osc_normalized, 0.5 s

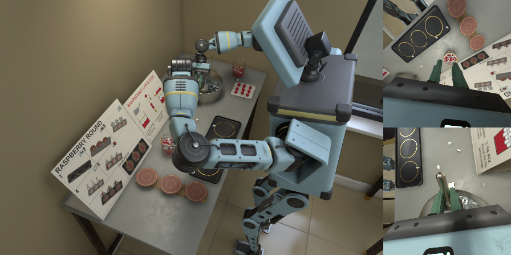R 547 -226 985, -15 56 -81, 99 14 -9, 15. L 438 181 1188, 0 -1 -100, 71 70 0, 25. Base. Camera 81 900 1970, 27 -62 -74, -91 -42 1

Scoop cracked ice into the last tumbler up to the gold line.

[0.010, -0.083, -0.081, -0.042, -0.003, 0.000, 1.00, 0.000, 0.000, 0.000, 0.000, 0.000, 0.000, 0.55, 0.000, 0.000, 0.000]
